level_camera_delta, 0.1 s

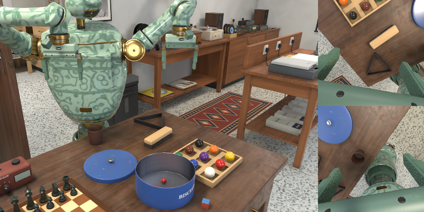R -343 296 982, 0 100 0, -100 0 -5, 110. L 85 271 1070, 0 100 0, -100 0 -5, 107. Camera 623, 1 38 92, 100 -2 0

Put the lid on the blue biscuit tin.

R500499500 L489508491499501500494
